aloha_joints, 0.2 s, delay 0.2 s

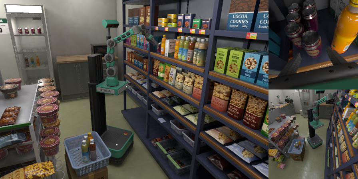R joints -14 -8 6 71 -46 61 20, 494 258 1442, 52 48 -70, 68 -73 1, 80. Torso joints 566. Camera 1086 -1813 1698, -36 87 -35, 92 38 1
[-0.247, -0.141, 0.102, 1.246, -0.795, 1.073, 0.356, 0.73, 0.566]

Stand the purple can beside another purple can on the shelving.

[-0.024, -0.268, 0.043, 1.387, -1.162, 1.034, 0.539, 0.90, 0.566]
